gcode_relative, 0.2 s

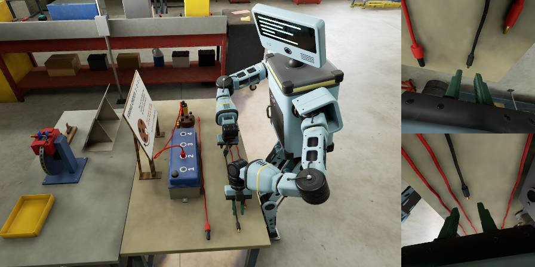R 346 30 91, 0 -43 -90, 100 -1 1, 37. L 343 456 86, 0 42 -91, -100 1 1, 25. Base. Camera 524 1100 1083, -3 -77 -64, -100 5 -1

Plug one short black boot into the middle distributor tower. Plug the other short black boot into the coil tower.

T1 G91 G1 X-0.7 Y-1.9 Z-7.1 A0.0 B0.0 C0.0 S26.5
T2 G91 G1 X-0.8 Y2.3 Z-6.5 A0.0 B0.0 C0.0 S34.3
